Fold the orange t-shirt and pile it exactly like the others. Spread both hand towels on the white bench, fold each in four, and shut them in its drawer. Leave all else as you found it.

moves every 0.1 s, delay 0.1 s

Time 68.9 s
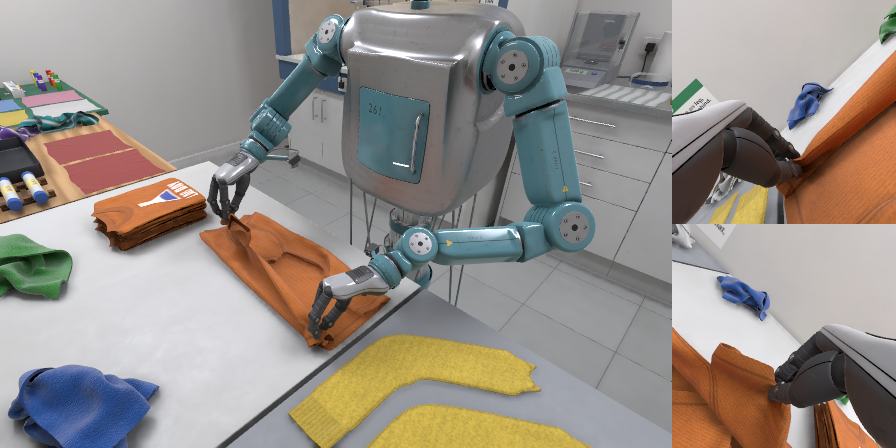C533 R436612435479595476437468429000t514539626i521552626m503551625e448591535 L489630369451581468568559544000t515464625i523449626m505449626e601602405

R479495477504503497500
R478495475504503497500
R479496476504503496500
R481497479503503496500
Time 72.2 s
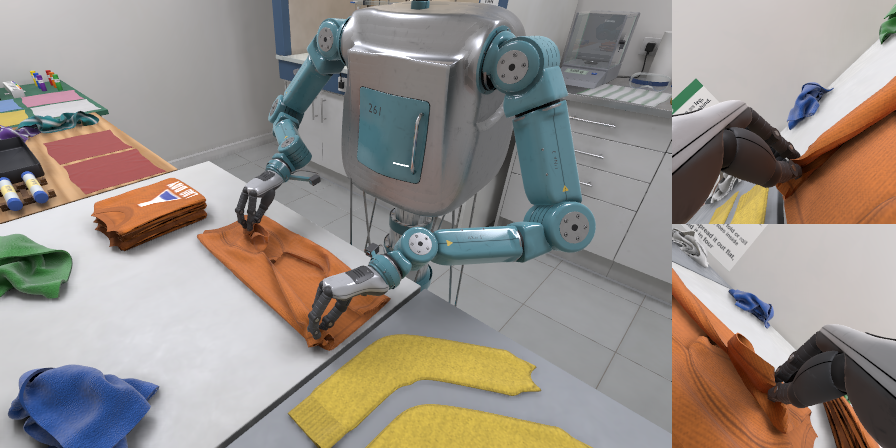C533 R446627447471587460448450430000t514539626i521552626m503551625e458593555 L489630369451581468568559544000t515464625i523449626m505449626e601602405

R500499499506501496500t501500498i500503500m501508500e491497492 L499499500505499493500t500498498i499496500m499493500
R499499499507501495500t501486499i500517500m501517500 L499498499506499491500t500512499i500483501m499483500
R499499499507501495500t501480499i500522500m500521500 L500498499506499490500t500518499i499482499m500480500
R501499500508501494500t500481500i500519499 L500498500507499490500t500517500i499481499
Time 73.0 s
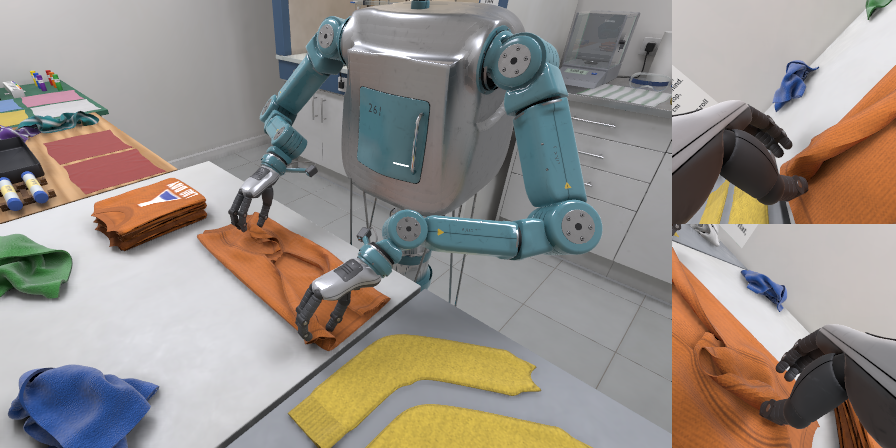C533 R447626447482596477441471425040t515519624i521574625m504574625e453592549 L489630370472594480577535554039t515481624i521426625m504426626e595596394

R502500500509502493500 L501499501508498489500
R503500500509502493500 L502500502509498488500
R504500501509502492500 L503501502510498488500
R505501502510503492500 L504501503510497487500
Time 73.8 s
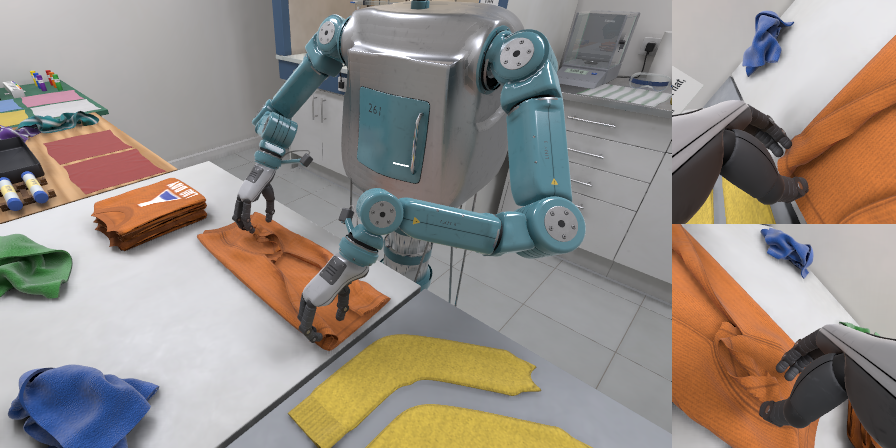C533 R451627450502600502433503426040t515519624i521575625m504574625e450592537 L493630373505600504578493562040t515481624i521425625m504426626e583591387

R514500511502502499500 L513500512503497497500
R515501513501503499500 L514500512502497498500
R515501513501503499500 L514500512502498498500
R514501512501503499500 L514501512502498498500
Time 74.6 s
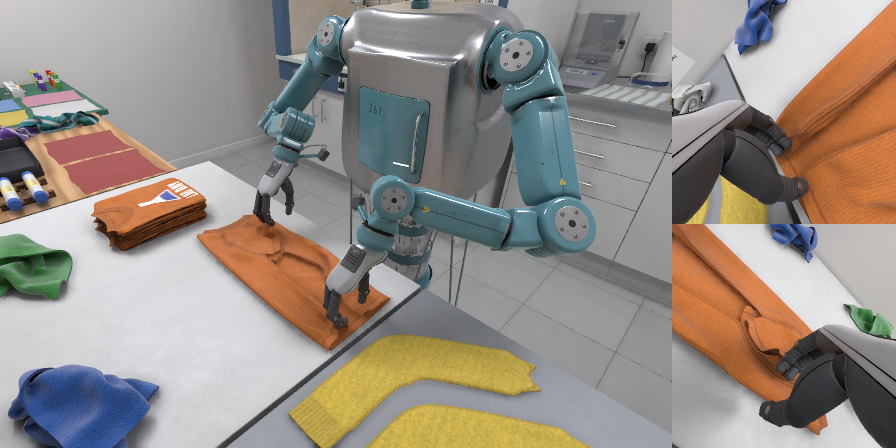C533 R462627458507600506428509431040t515519624i521575625m504574625e453595540 L504630382512599511572484567040t515481624i521425625m504426626e588592388

R500496502499501502500 L505497504500500500500
R499493502498500503500 L504494504499500501500
R498490502497500503500 L503491503
R497488503497500503500 L502489503499500501500
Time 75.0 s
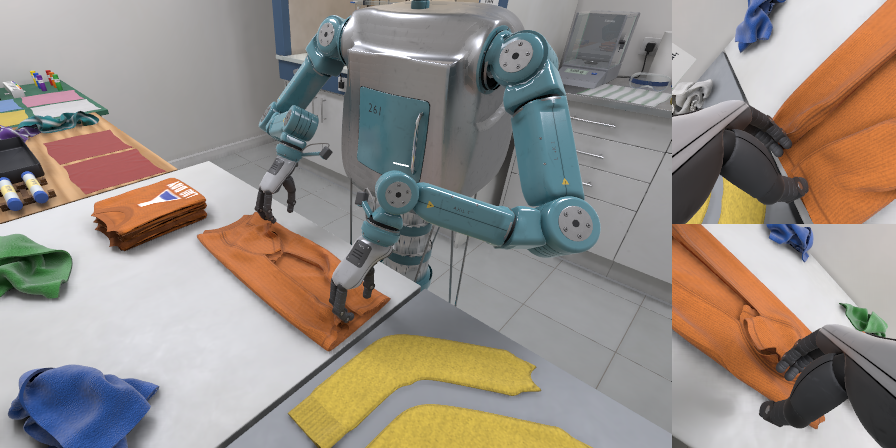C533 R463626459505600505427507432040t515519624i521575625m504574625e453595541 L506629384512599511572484568040t515481624i521425625m504426626e590592388

R496487503498500502500 L502487502
R496486503498500502500 L502487502499500501500
R496486503498500502500 L502488501
R497491502 L501493501
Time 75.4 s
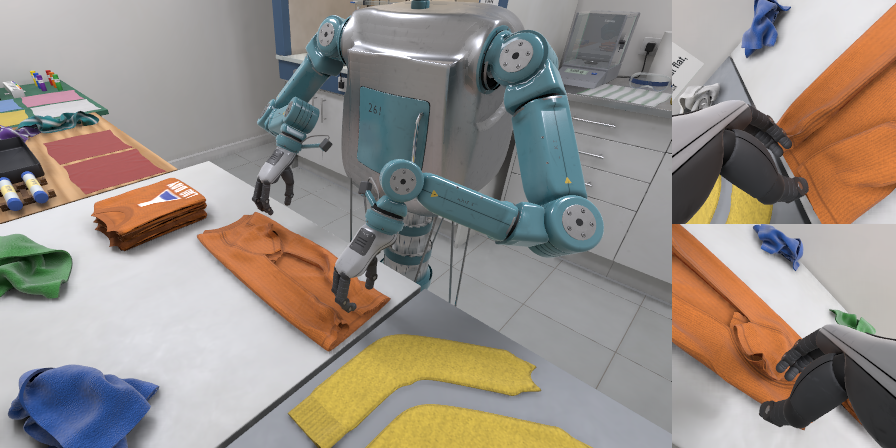C533 R461620461502600501427502431040t515519624i521575625m504574625e452593542 L507624385510599510572486568040t515481624i521425625m504426626e591591387

L500497500
hold
hold
hold
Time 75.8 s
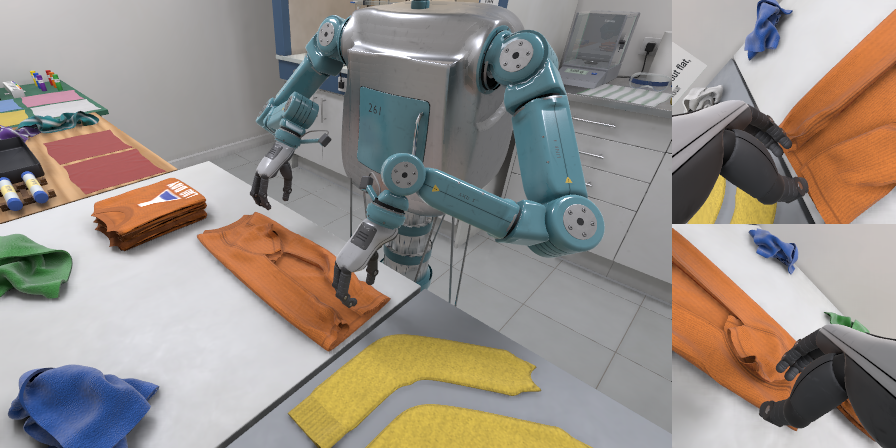C533 R460618461501600500427500432040t515519624i521575625m504574625e451593543 L507622385510599510572486568040t515481624i521425625m504426626e590590387

B500496500
B499484500
B499468500
R498501503499500500500 B499455500
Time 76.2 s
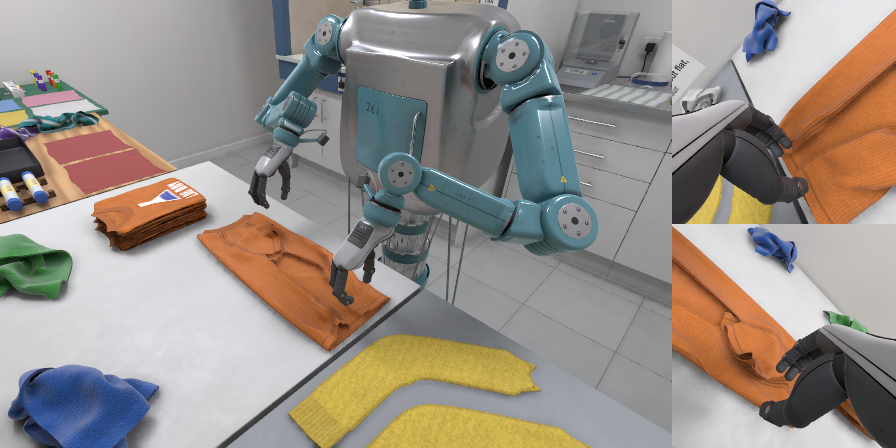C533 R458618464500600500427501431040t515519624i521575625m504574625e450593545 L505622388510599510572486568040t515481624i521425625m504426626e588590389

B499449500
B499450500
B499458500
B499471500
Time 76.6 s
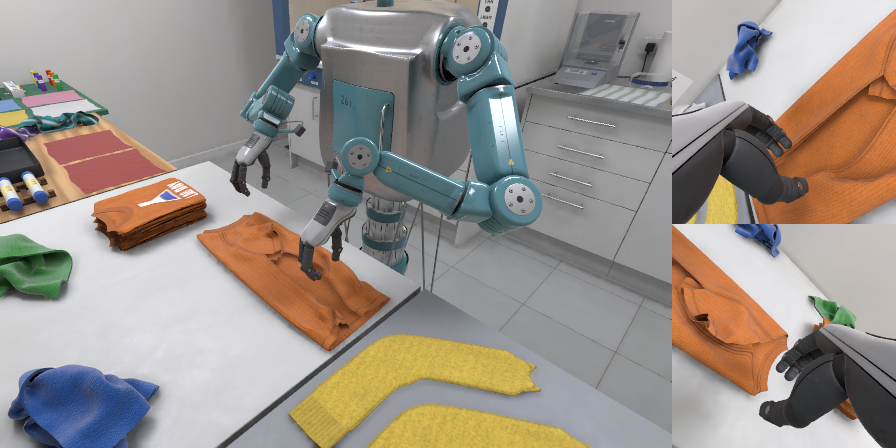C533 R443618481500600499427500431040t515519624i521575625m504574625e436593561 L490622405510599509572486568040t515481624i521425625m504426626e574590404

B499488500
R502499498
hold
hold
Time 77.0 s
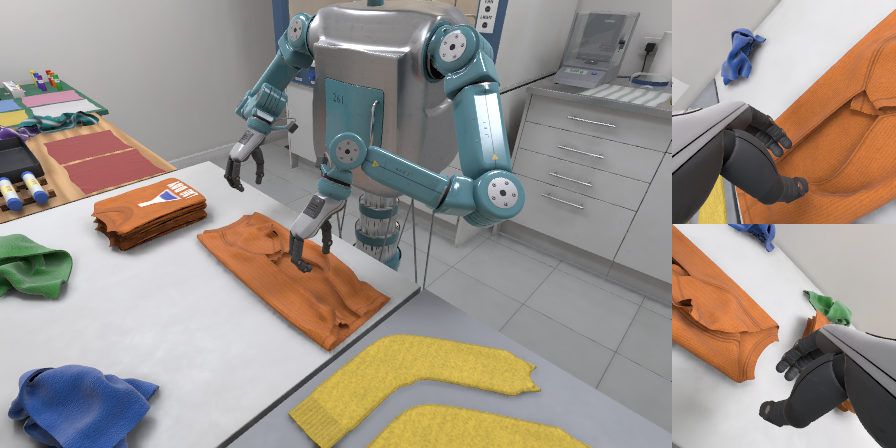C533 R440618484500600500427500431040t515519624i521575625m504574625e430593567 L487622409510599510572486568040t515481624i521425625m504426626e569590410

hold
hold
hold
hold
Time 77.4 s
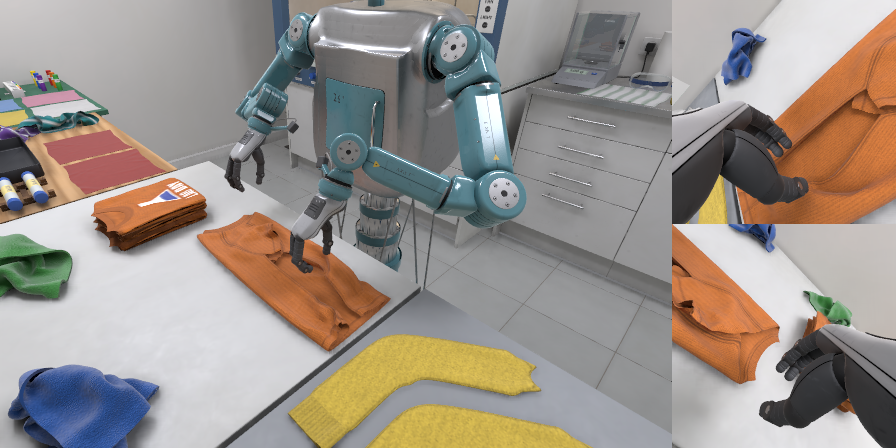C533 R440618484500600500427500431040t515519624i521575625m504574625e431593566 L487622409510599510572486568040t515481624i521425625m504426626e569590410

hold
R500500499500496500500t500495500i500504500m500505500 L494499502500504501500t500505500i500495500m500495500
R500500498500492500500i500505500 L487498505500508501500
R500500499500490500500i500504500 L484498506499510501500
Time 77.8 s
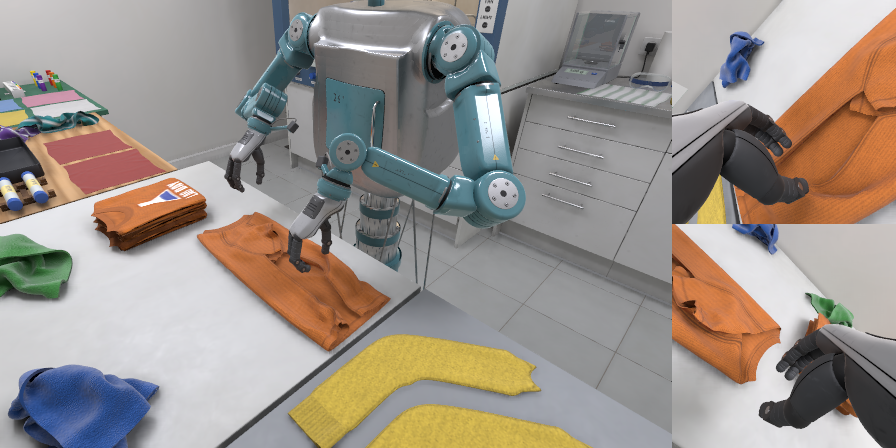C533 R440618484500600500430500429045t515517625i521576625m504577625e430592567 L485621409510599509575486565045t515483624i521423625m504423626e569590410

R500500499500490500500 L483498506499510502500
R501500498500490500500 L484498506500510502500
R501500498500489500500 L484498506500511502500
R500500498500489500500 L483498507500511502500
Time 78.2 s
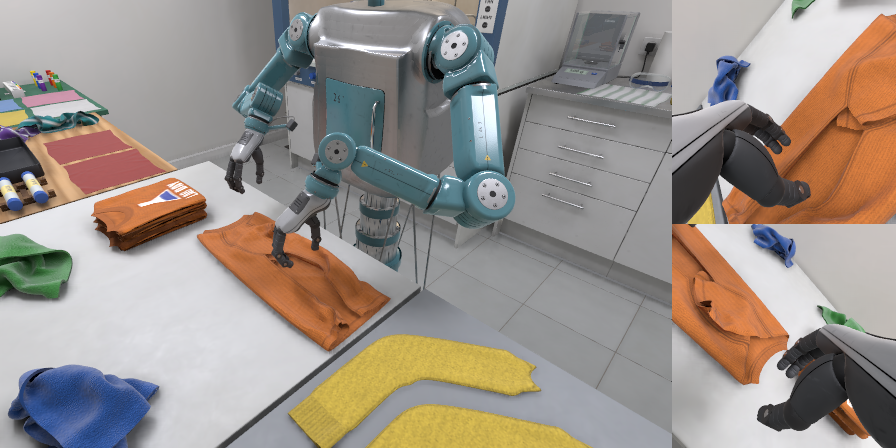C533 R440618483500600500441500419050t515514624i521579625m504579625e428589569 L478621412509599507584488553050t515486624i521421625m504421626e564590410

R500500497500489500500 L483498507499511502500
R501500497500489500500 L483498508499511502500
R501501497500489500500 L482499508500511502500
R501501497500488500500 L482499508500512502500
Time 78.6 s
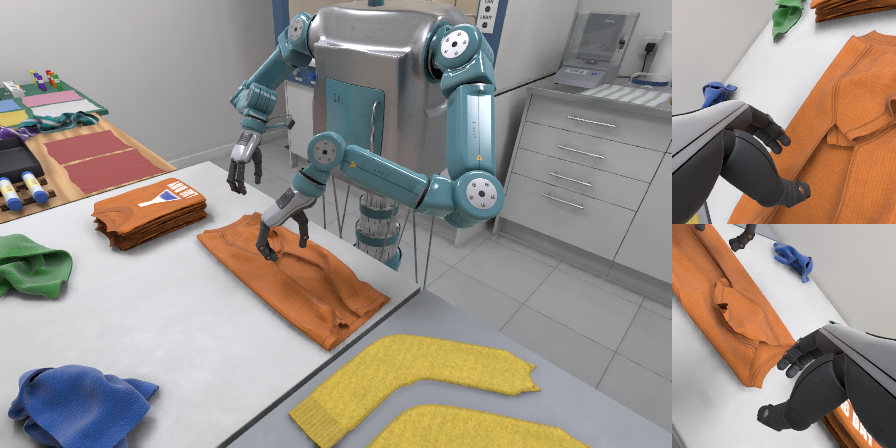C533 R440618482500600500455500411050t515514624i521579625m504579625e426586571 L471620415508600505592491539050t515486624i521421625m504421626e559590409

R501501497500488500500 L481499508499512502500
R501500496499487500500 L481499509499513502500
R501501496500487500500 L481499510500513502500
R502501496500487499500 L481499509500513502500
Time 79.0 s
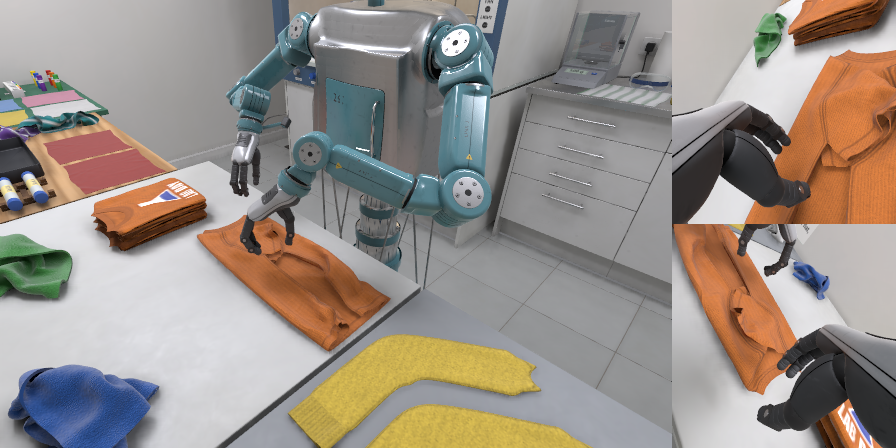C533 R440618481500600500470500405050t515514624i521579625m504579625e424583572 L464620418506600503597494524050t515486624i521421625m504421626e553589409

R502501496500487500500 L480500509499513502500
R501501496500486500500 L480500510499513502500
R502501496500486500500 L480499511500514502500
R502501495500486500500 L480499511500514503500
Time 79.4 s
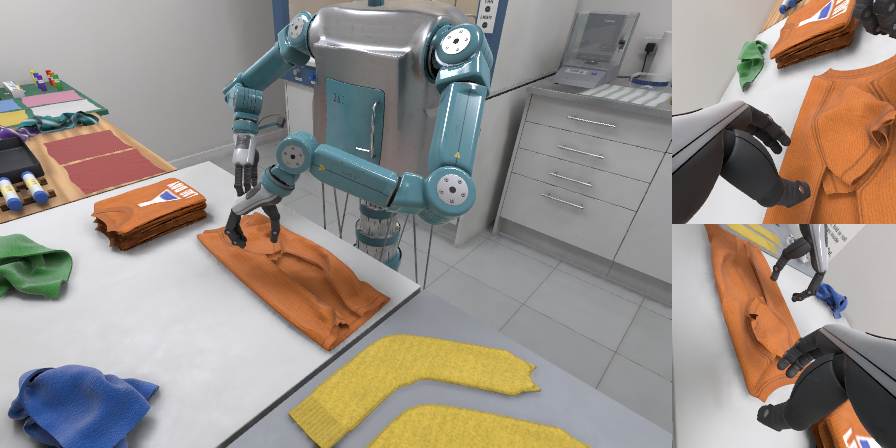C533 R441619479500600500492500400050t515514624i521579625m504579625e421580572 L454619423504600501600496503050t515486624i521421625m504421626e547588410

R502501495500486500500 L480500511500514503500
R502501495500486500500 L481500511499514502500
R502501495500487500500 L480500512499513502500
R502501494500489500500 L479500513500512501500
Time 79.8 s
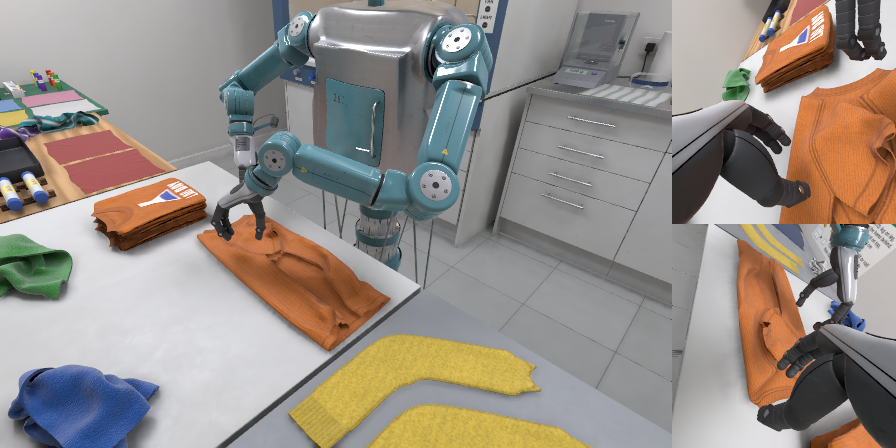C533 R442619477500600500512500401050t515514624i521579625m504579625e419578570 L446619427501600500598499482050t515486624i521421625m504421626e539586411

R502501493499490499500 L478501514500511500500
R503502493500491499500 L477502515500511500500
R503502493500491500500 L477502515500511501500
R503503492500491500500 L477502515500510501500
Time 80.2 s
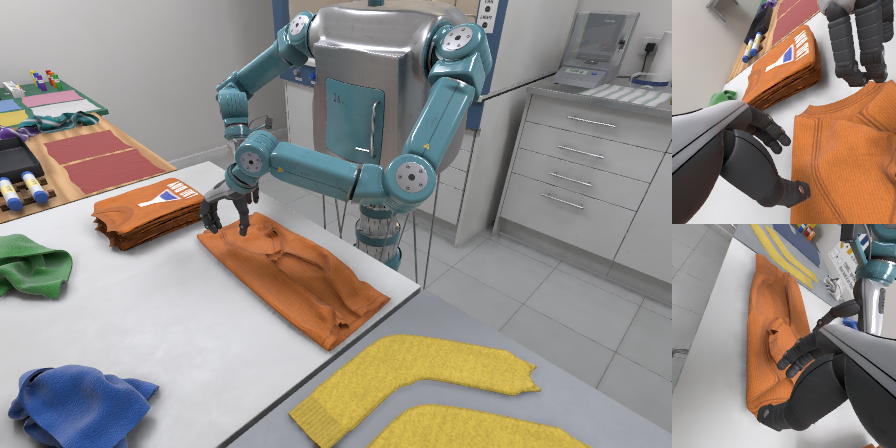C533 R443620474500600500526500404050t515514624i521579625m504579625e418578567 L437620434500600500594500466050t515486624i521421625m504421626e530584414

R503503492500491500500 L479503515500510500500
R503504493500492500500 L480504514500510500500
R503504493500492500500 L482504512500510500500
R503504494500492500500 L484504511500509500500
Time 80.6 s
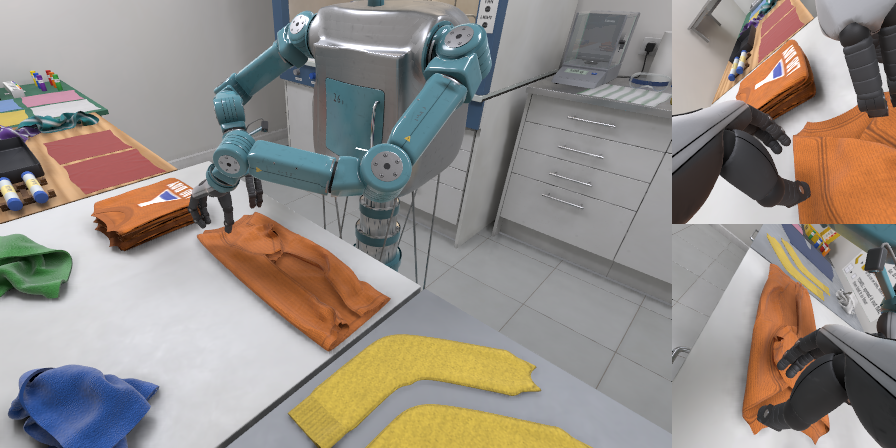C533 R444622471500600500538500408050t515514624i521579625m504579625e417579562 L428621440500600500588500452050t515486624i521421625m504421626e519581419

R503504495500492500500 L487505509500509500500
R503505496500492500500 L490505507500509501500
R502506496500493500500 L493506506500508501500
R502508497500495500500 L495508504500506500500e492495505
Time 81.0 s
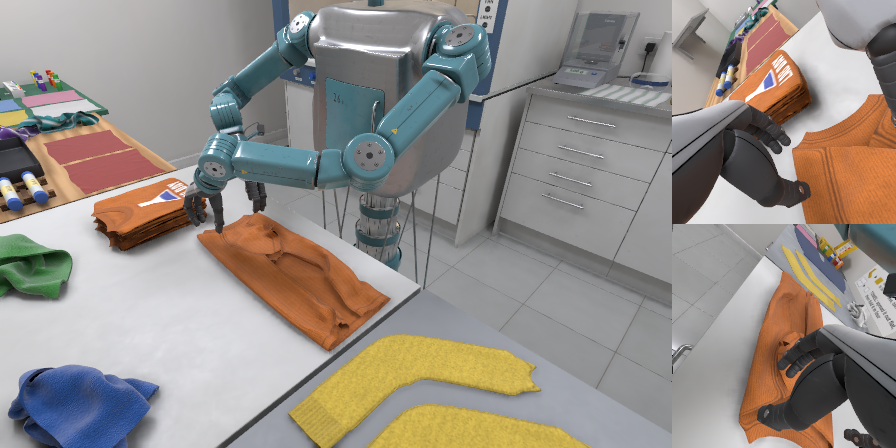C533 R445623469500600500548500412050t515514624i521579625m504579625e417579559 L423623443500600500581500442050t515486624i521421625m504421626e512578424

R502511498 L497511502e495495502
R502515499 L498515502500501500500e497497501
R501518499 L499518502e498498501
R500519499 L500518501e498498501
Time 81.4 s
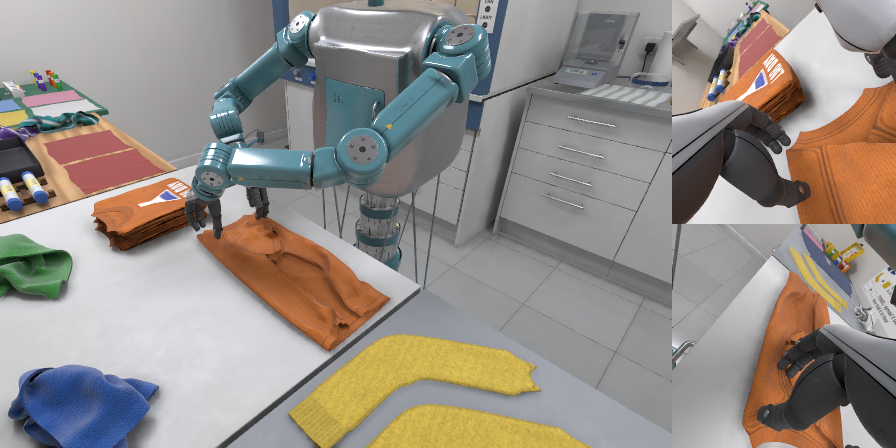C533 R446629468500600500552500415050t515514624i521579625m504579625e418581557 L421629445500600500578500437050t515486624i521421625m504421626e509576425

R500517500 L500516499e498498501
R501510500 L500510499e499499500
hold
hold
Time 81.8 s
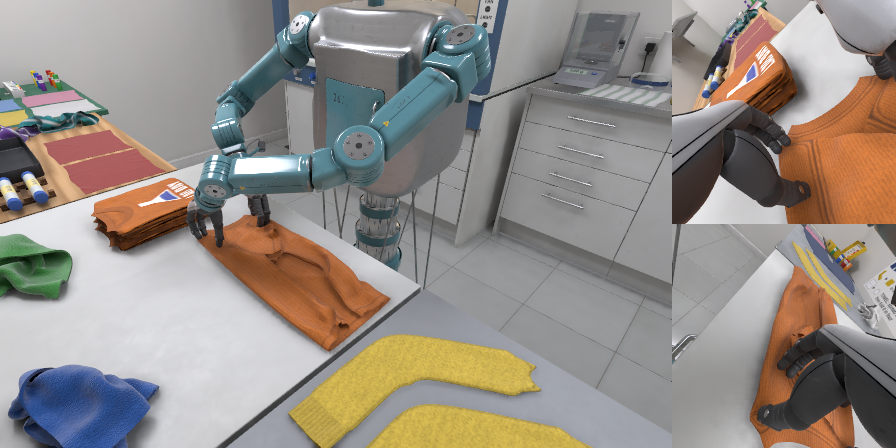C533 R446634468500600500552500414050t515514624i521579625m504579625e420583557 L421634445500600500578500437050t515486624i521421625m504421625e509575426

hold
Rm500501500
Rt500504500i500497500m500497500 Lt500496500i500503500m500503500
R500501500t500506500i500495500m500495500 L501501499t500494500i500505500m500505500
R501502499 L502502499t500494500m500505500
R501502498t500505500i500495500m500495500 L502502499t500495500i500505500m500505500e501497496
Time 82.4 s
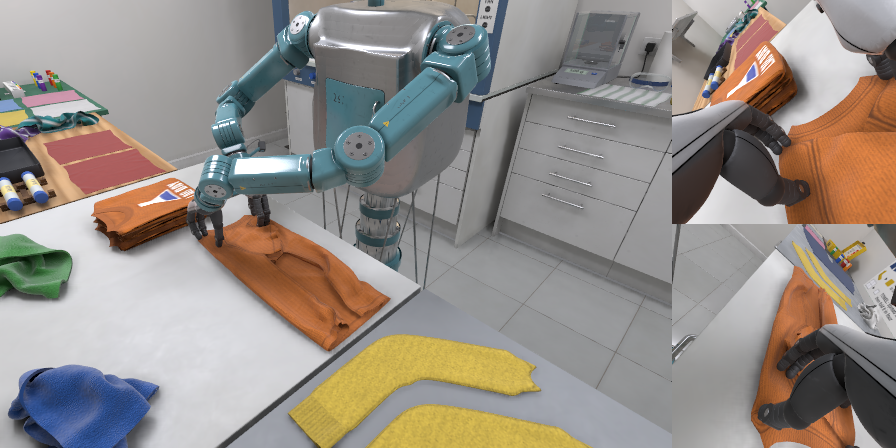C533 R446634468500600500552500414045t515517625i521577625m504577625e420583557 L422634444500600500578500437045t515483624i521423625m504423625e509575425

R501501498t500504500i500495500m500495500 L502501499t500496500i500504500m500505500e501496495
R501501498t500504500i500495500m500495500 L502501498t500496500i500504500m500505500e501498496
R501501498t500504500i500495500m500495500 L502501498t500496500i500504500m500505500
R501501498t500505500i500495500m500495500 L502501498t500496500i500504500m500505500
